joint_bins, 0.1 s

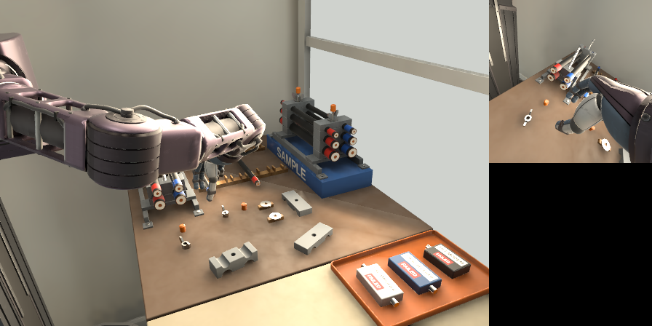R joints 78 53 -92 93 122 -72 -62, 415 -158 120, -27 -3 -96, -13 99 0, 45, tips 13 10 105, 20 68 105, 5 68 106, -8 34 56, -18 33 50. Torso joints 701. Base. Camera 284 -857 529, 28 85 -44, 94 -34 -7

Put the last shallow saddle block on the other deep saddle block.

126 130 121 113 133 125 107 144 128 128 128 128 128 128 128 128 128 128 128 128 128 128 128 129 128 128 128
